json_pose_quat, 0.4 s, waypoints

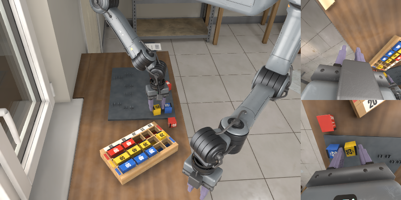R 121 -200 53, 0 0 -100, 82 -58 0, 45. L 460 214 204, 0 0 -100, 0 -100 0, 30. Base. Camera 895 374 946, -59 -46 -66, -63 78 1
{"right": {"position": [0.121, -0.200, 0.053], "rotation": [0.001, -0.888, -0.459, 0.001], "gripper": 0.045}, "left": {"position": [0.460, 0.214, 0.204], "rotation": [0.001, -1.000, -0.001, 0.000], "gripper": 0.030}, "base": [0.000, 0.000, 0.000]}

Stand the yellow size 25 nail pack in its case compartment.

{"right": {"position": [0.120, -0.201, 0.050], "rotation": [0.001, -0.889, -0.458, 0.001], "gripper": 0.040}, "left": {"position": [0.460, 0.213, 0.204]}}
